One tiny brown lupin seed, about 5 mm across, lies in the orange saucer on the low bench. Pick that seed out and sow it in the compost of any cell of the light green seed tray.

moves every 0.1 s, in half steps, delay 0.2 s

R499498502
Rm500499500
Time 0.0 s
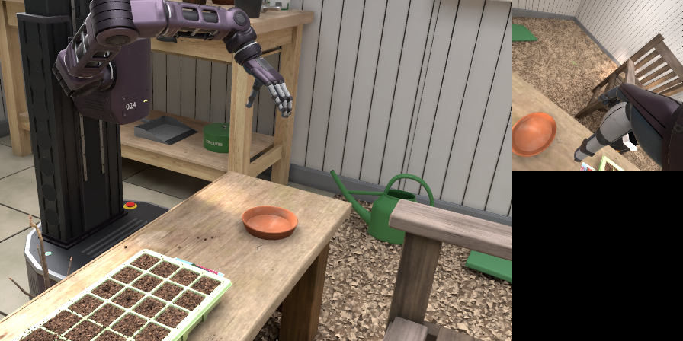C523 R516578540500600500589500455080t513490603i518589604m503590605r489590602l476588586e436530516

Ri498500500m500484499r500491501l500498501
R499500502i496500500m500463488r500464495l502480506
Ri496500500m501453468r502447473l505455497
Ri497500500m502465463r502457456l506449473
Rm501485474l503469461
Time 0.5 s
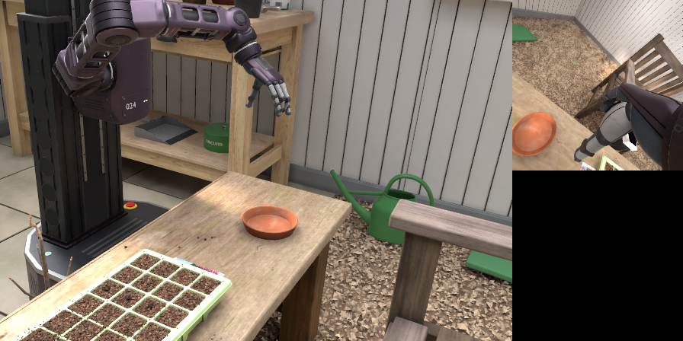C523 R516578540500600500589500455072t513490603i515589604m503561599r489565601l477575591e436530516

Rm501496489l502490471
Rm500499495l500500486
Rt500501500i500499500m500500496r500501496
R500506504t500508501i500491500
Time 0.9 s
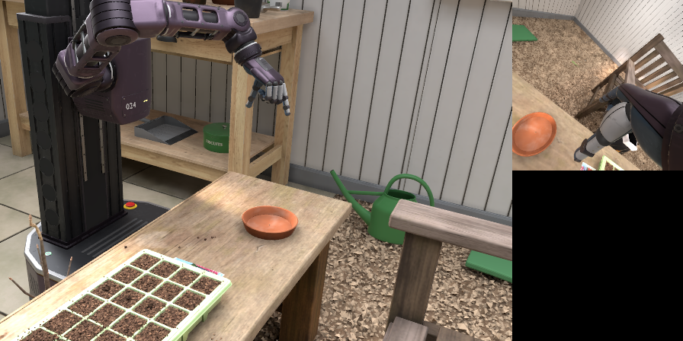C523 R516578540500600500589500455060t513489603i513589604m505536566r491533559l482533554e436531516

R503516508t500512496i500486493
R506530511t500514490i500485487
R509540514500498500500t500512487i500489488r500500499
R511554517t500511490i500490493
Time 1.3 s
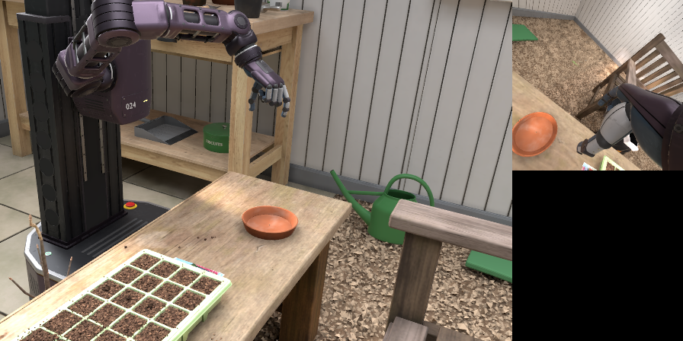C523 R516580541500600500589500455043t513500603i513575601m505537563r491534556l482532550e436531516

R512562520500498500500t501511495i501490498
R512568520498498499500t501511498i502488500
R512570520498496499500t501512499i501489500
R512572520i501495500
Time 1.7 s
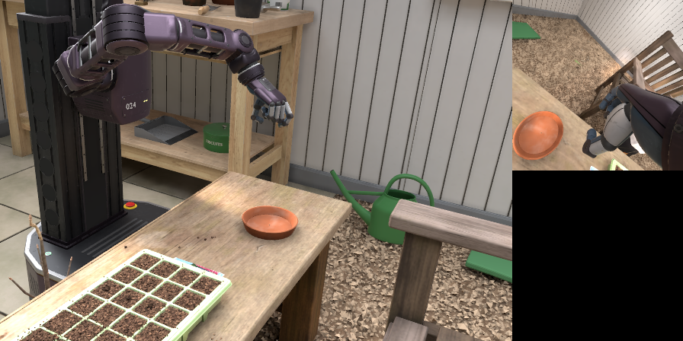C523 R519592544500600500590500456022t514514591i514562591m505537563r491534555l482532550e441535516

R510570519i500497500
R511572517500498500500t500501500e527532508
R509572516t500499499i501492497m500500499r500500499l501501499e527534508
R509572514500496500500t500499500i500499500m501500500r501500500l501500500e527538508
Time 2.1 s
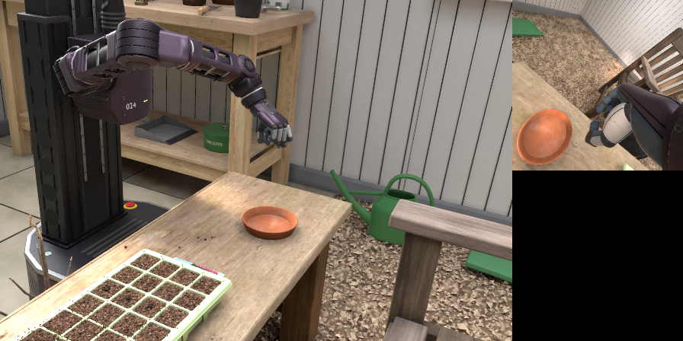C523 R521607547500600500591500458008t514525590i515554592m505537563r491534555l482532550e447542517

R509572514t501504498i501495498m500500499r500500499l500500499
R508572514t502513495i502491495m500500498r500500498l500500498
R506570513501498498500t500502500i500499500m499500500r499500500l500501500
R506572511t500497502i499506503m500500501r500500501l500500501
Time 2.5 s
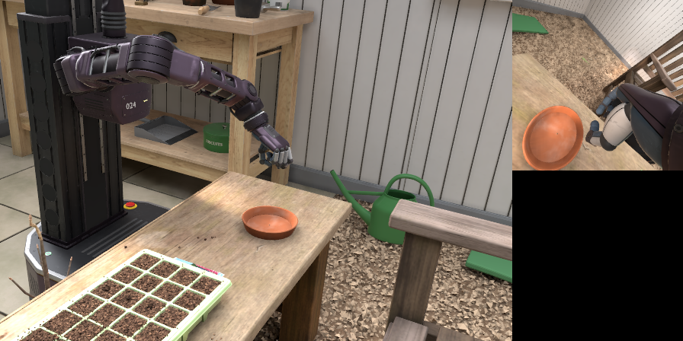C523 R523622550499600500591501460004t515526589i515549590m505536562r492534555l482533550e453550519

R505572509498498499500t499494503
R505572509498496499500
R503568508
R502560507
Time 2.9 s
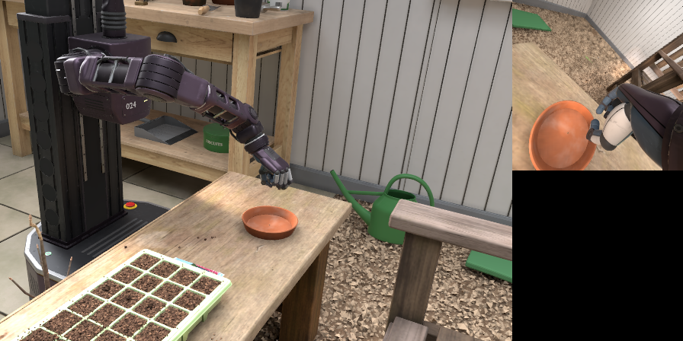C523 R524637552500600500592500461005t515526590i515552592m505536562r492534555l482533550e457560521

R502548505
R503532503
R499520502
R499510502500500500500
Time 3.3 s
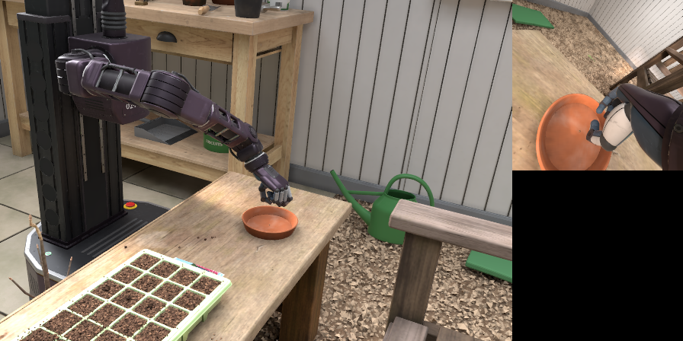C523 R525649553500600500592500462006t514526590i515553592m505536562r492534555l482533550e460569523

R499504502
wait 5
R499496502
hold
R499498502
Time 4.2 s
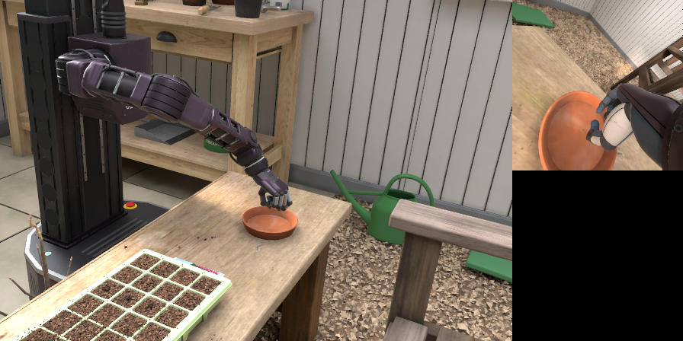C523 R525651553500600500593500462006t514526590i515553592m505536562r492534555l482533550e460571523

hold
hold
R496508500
R492518499
R489526496
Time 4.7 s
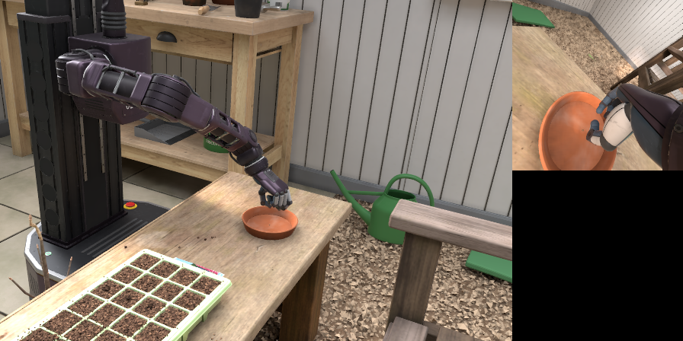C523 R525651553500600500593500462006t514526590i515553592m505536562r492534555l482533550e460571523

R489532496
R493536497
R494534500
R496528500
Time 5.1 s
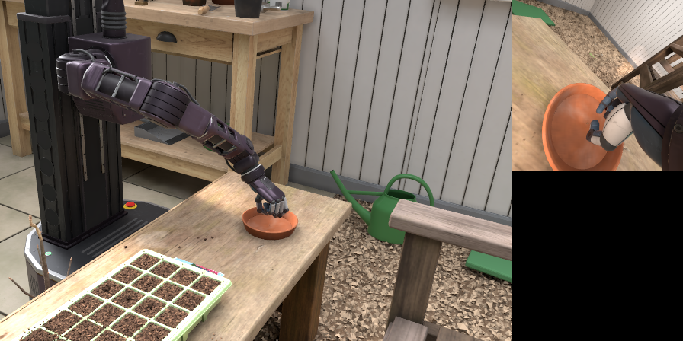C523 R523657552500600500592500462006t514526590i515553592m505536562r492534555l482533550e460575523

R500522500
R499514502
R499506502
hold
